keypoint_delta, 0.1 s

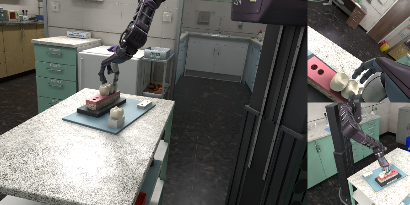R -149 257 949, -1 100 0, -90 -1 43, 29, tips 10 17 104, 25 56 105, 1 62 106, -9 36 47, -18 35 43. Base. Camera 360, 3 32 95, 100 -8 0

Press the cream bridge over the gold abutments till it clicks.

R504481486530499496471499504t502487500i497518500m503511499r500499505l500499503 B500500500
